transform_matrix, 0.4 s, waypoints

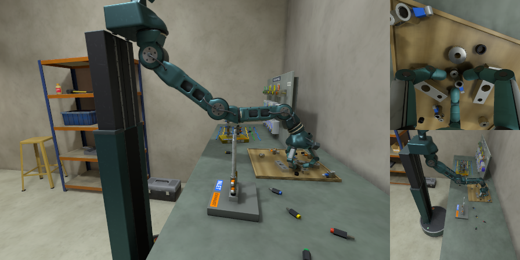R 672 45 13, 0 0 -100, -98 18 0, 37, tips 0 -27 137, 23 13 137, -23 14 137. Base. Camera 422 -765 342, -22 95 -20, 97 22 -3
matrix: -0.179 -0.984 -0.001 0.672 -0.984 0.179 -0.002 0.045 0.002 0.001 -1.000 0.013; gripper: 0.037; thumb: 0.000 -0.027 0.137; index: 0.023 0.013 0.137; middle: -0.023 0.014 0.137
base: 0.000 0.000 0.000

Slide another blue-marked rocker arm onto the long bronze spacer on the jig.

matrix: -0.250 -0.968 -0.001 0.667 -0.968 0.250 -0.002 0.044 0.002 0.000 -1.000 0.013; gripper: 0.021; thumb: 0.000 -0.019 0.136; index: 0.016 0.010 0.136; middle: -0.017 0.009 0.136
